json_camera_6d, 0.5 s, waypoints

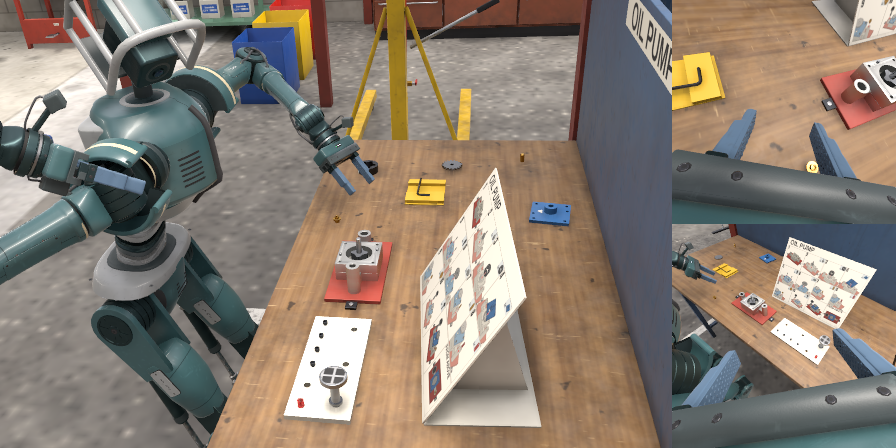R -324 -65 1057, 80 25 55, 53 15 -84, 110. L 60 -100 1720, 61 79 -10, -66 42 -63, 64. Base. Camera 1743, -8 -86 -51
{"right": {"position": [-0.324, -0.065, 1.057], "rotation": [0.295, -0.956, 0.016, 0.529, 0.149, -0.835], "gripper": 0.110}, "left": {"position": [0.060, -0.100, 1.720], "rotation": [0.451, -0.448, -0.772, -0.656, 0.421, -0.627], "gripper": 0.064}, "base": [0.000, 0.000, 0.000]}

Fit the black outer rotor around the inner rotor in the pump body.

{"right": {"position": [-0.324, -0.064, 1.057], "rotation": [0.295, -0.955, 0.016, 0.529, 0.149, -0.836], "gripper": 0.110}, "left": {"position": [0.067, -0.159, 1.836], "rotation": [0.573, -0.518, -0.635, -0.418, 0.482, -0.770], "gripper": 0.078}, "base": [0.000, 0.000, 0.000]}
